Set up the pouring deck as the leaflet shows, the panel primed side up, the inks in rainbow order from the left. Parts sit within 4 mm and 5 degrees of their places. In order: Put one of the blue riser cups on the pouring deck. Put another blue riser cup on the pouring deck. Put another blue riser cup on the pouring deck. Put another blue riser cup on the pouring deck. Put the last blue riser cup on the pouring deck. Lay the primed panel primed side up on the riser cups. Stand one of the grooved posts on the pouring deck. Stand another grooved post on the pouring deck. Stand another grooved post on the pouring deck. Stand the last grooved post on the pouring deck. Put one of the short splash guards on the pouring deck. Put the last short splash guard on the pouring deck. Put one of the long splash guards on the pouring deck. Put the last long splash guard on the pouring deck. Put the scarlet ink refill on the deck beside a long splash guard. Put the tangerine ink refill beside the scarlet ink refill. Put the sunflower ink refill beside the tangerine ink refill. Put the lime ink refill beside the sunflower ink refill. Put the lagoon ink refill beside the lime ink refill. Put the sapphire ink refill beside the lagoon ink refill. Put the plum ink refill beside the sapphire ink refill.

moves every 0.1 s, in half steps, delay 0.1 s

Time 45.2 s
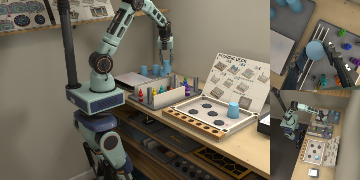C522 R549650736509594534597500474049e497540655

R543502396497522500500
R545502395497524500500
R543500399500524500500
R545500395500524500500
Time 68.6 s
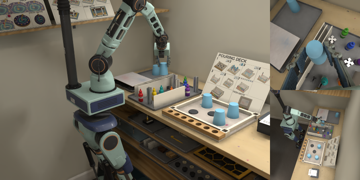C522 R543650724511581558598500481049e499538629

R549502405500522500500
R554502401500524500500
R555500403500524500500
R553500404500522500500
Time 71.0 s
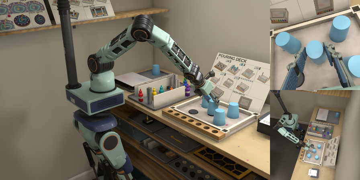C522 R602677631550576540562500422049e507563580

hold
hold
hold
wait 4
R500504500
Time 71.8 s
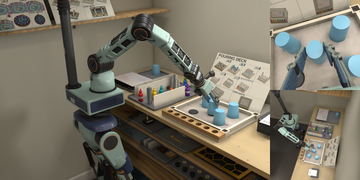C522 R602677631550577539561500421049e507562581

R501510502
R501514502
R500514500
hold
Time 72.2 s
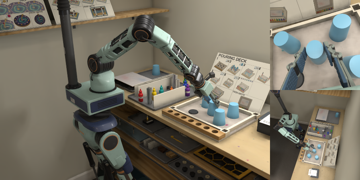C522 R602679631550577539561500421049e508563581

hold
R500502500
hold
R500502500500500500520
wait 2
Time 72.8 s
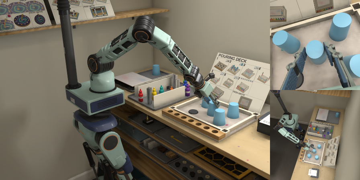C522 R602680631551577539561500421051e508564580

hold
R500494500
R500472500
R499446506
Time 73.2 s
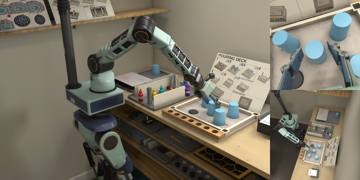C522 R602679631551577539561500421070e508564580

R496434532
R492438563498498504500
R489454590496498505500
R487474601496500505500
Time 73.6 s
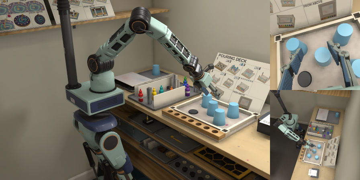C522 R601667638550578539562500421070e505554589

R486488609496500505500
R484494611496500505500
R482496610496500505500
R481498606495498504500
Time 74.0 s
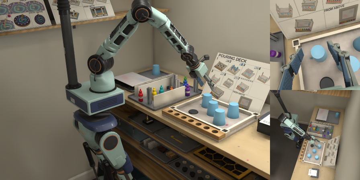C522 R598663661546580537562500421070e507546609

R479500607495492504500
R475500605498490504500
R470500604498488504500
R467500604497486502500
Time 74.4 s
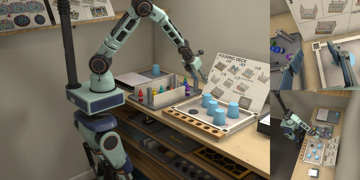C522 R594663681543583536565500424070e508544629

R465498608497486502500
R462500604498486501500
R461500603498484501500
R462500600498484501500
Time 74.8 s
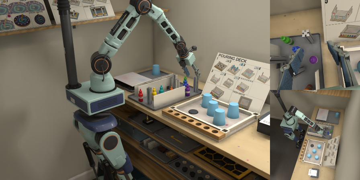C522 R585663707537584539573500431070e506544644

R460500601500484500500
R457500604500482500500
R457500601500482500500
R456500602502482499500e489514553
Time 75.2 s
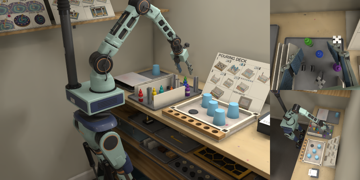C522 R577663729531585543581500441070e504546656

R456498599502484499500
R453498602503482500500
R455500598504482499500
R453500599506482498500
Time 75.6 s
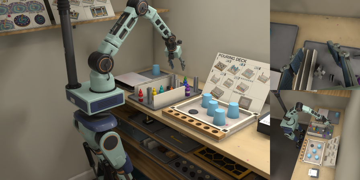C522 R567663751525585547588500452070e502550667

R452500600505482496500
R454500596503484498500
R453500599506484498500
R455498600506484498500
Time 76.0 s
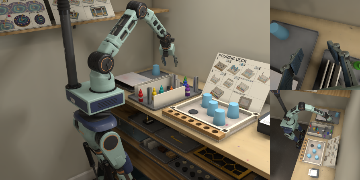C522 R557663773520583552593500464070e501555677

R452500600506484498500
R452500597506484498500
R452504600509486498500
R455508598509488498500
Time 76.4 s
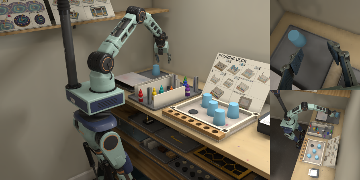C522 R546663795514581557597500476070e499564687

R454516596509488498500
R458524588509490498500
R472536560506494498500
R486542532
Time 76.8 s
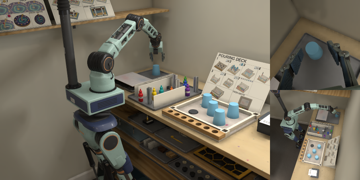C522 R537666815509578562599500485070e497577698

R497526512
R500508503503500500500
hold
hold
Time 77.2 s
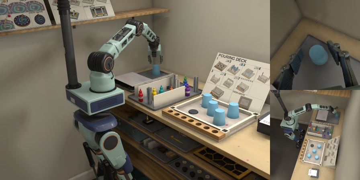C522 R535672820509577564599500486070e496583701

hold
hold
R502520499
R500540500
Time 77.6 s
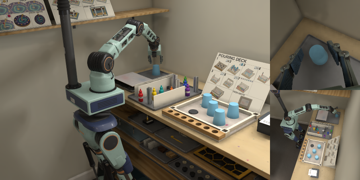C522 R535672820509576564599500486070e496583701

R501548502
R501540502
R500524500
hold
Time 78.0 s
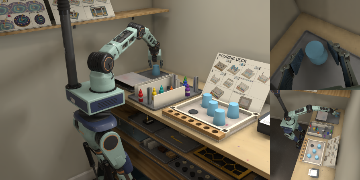C522 R535682820509577564599500486070e498589702

hold
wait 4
R501500502
hold
hold
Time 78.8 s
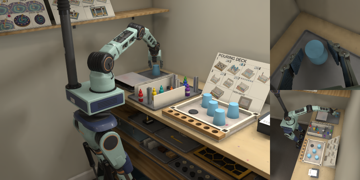C522 R535682820509576564599500486070e498589703

hold
R500500500500500500478
hold
hold
hold
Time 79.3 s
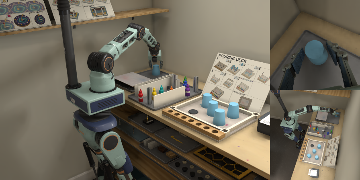C522 R535682820509576564599500486059e498589703

hold
hold
R498496501
R498474501
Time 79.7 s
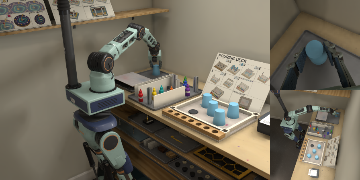C522 R535682820509576564599500486051e498589703

R499446498
R500418490
R502404479497500500500
R505404459496502501500
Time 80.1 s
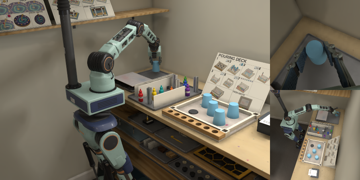C522 R535672819509576564599500486050e497582701

R504422438496504501500
R507438418494506502500
R506456406492506503500
R508474400491506502500
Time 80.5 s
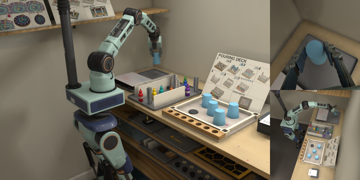C522 R536654806511578561599500483049e494563690

R508486392493506500500
R507496391494506502500e486444441
R506500394492508503500e486452443
R508502392492508503500e489456441
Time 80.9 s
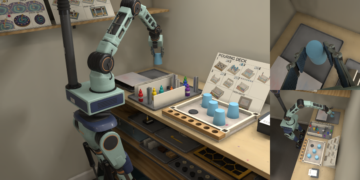C522 R537649784513581558598500478049e492549676

R511502390492508503500e491460440
R511502390494510502500
R512502395494510502500
R514504393494508502500
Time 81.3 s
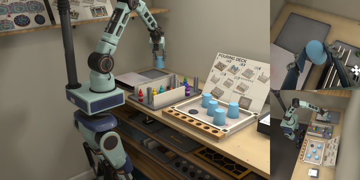C522 R539649760516583554596500471049e490540663

R518502393496508501500
R522502392497510502500
R522502395498510501500
R525502395498510501500
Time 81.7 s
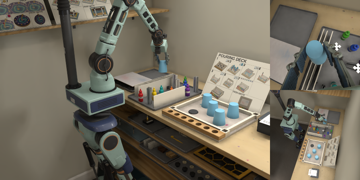C522 R542649737519584550594500465049e487534649

R526502394498510501500
R528500395500510500500
R529500397500510500500
R530500399500508500500
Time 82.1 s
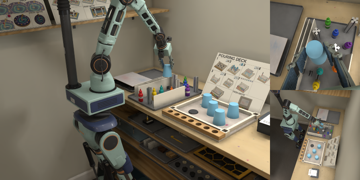C522 R548650714523584549591500458049e485531636

R533502399502508499500
R536502397503510498500
R538502400503510498500
R539502402503508498500
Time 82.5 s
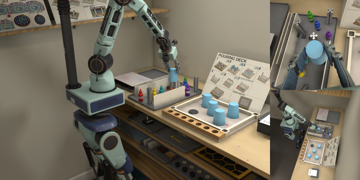C522 R555650691527583549587500451049e483530624

R541500400504508499500
R541502400503508498500
R541506400505508496500
R539514404505508496500
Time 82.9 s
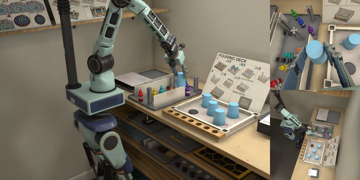C522 R564650670532581550584500446049e483531614

R541526403505508496500
R535542412505506496500e531534438
R532558422503506498500e538544433
R525578437503506498500e544560421
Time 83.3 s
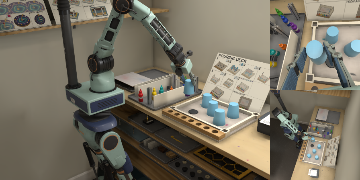C522 R572655650536578552582501442049e488537601

R518588457e545570420
R508580477499502498500e537564436
R502558493e525548457
R499532498e512526476
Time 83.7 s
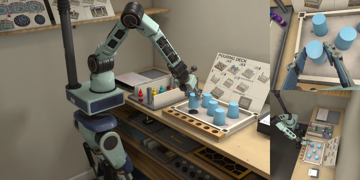C522 R576673640538576552580501440049e497551585

Re502506493
hold
hold
R501506502
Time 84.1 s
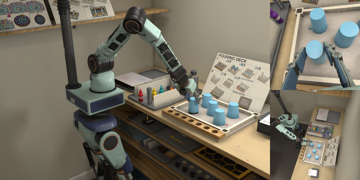C522 R576677639539577552580500440049e499554581

R501512502
R501514502
R500512500
R500508500
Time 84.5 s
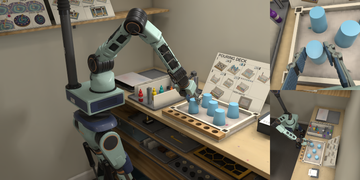C522 R576679640538577552580500440049e500556580

hold
R500502500
hold
R500502500500500500520
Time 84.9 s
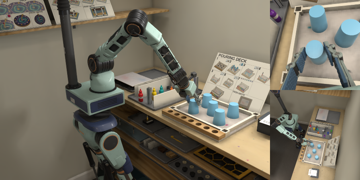C522 R576680640539577552580500440050e500557579

hold
hold
hold
hold
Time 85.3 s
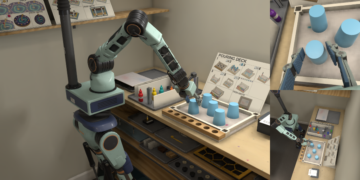C522 R576680640539577552580500440068e500557579

hold
R500496500
R500486500
R500470500
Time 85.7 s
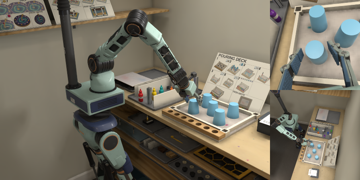C522 R576679640539577552580500440071e500557579

R500454500
R500442500
R498444501
R498456501
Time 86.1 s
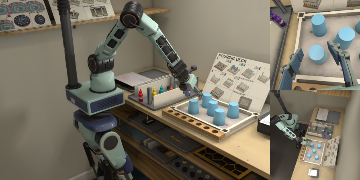C522 R576669639539577551580500440071e496549586

R501476502e489480523
hold
R502500499
hold
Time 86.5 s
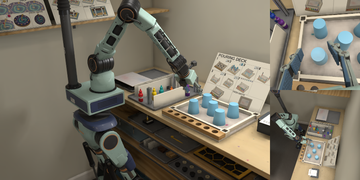C522 R576664640538577551580500440071e493544591

hold
B500496500
B500489500
B500482500
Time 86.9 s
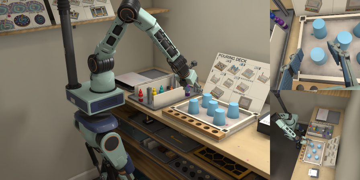C522 R577664639539577551580500440071e493544590

B500475501
B500470501
B500469501
B500468501
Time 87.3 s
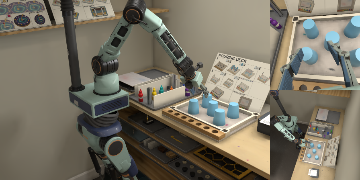C522 R584664630538577551580500440071e499544582

B500469501
B500472501
B500478501
B500485500
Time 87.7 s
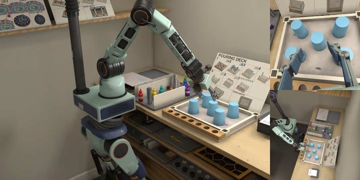C522 R591664620538577552580500440071e508544572

B500492500
hold
hold
hold
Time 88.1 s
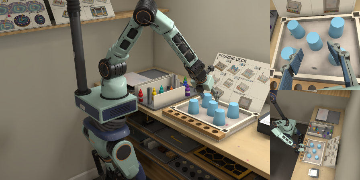C522 R593664617538577552580500441071e510544568

hold
hold
R503482510497498500460
R508468524494496499460
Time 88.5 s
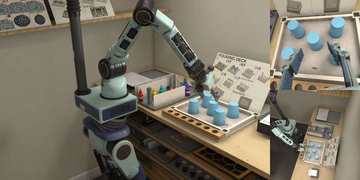C522 R593664618538577552580500441070e510544568

R522474553486492495460
R534490574476488491460
R544498574471490487500
R547498565468494484500
